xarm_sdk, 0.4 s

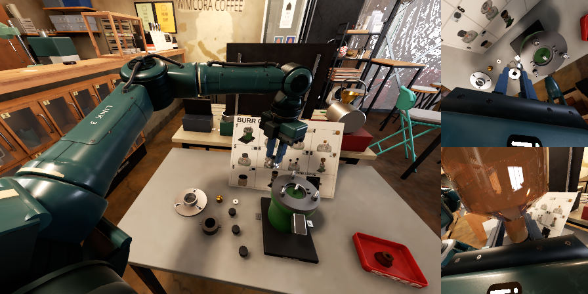R 478 -300 312, 17 98 1, 98 -17 0, 42. L 500 79 248, 0 0 -100, -52 -85 0, 24. Base. Head 29 35. Camera 107 42 531, 72 39 -57, 48 -88 0
right.set_servo_cartesian([478.2, -300.5, 312.4, 31.1, -89.6, -131.1])
right.set_gripper_position(322)
left.set_servo_cartesian([500.0, 79.0, 247.9, -179.9, -0.1, -31.5])
left.set_gripper_position(184)
base.move(0.0, 0.0, 0.0)
head.move(28.7, 34.7)

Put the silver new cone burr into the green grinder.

right.set_servo_cartesian([478.0, -300.6, 313.2, 29.5, -89.5, -129.6])
right.set_gripper_position(246)
left.set_servo_cartesian([487.0, -2.6, 243.5, -180.1, -0.1, -48.3])
left.set_gripper_position(113)
base.move(0.0, -0.3, 0.0)
head.move(28.6, 34.7)
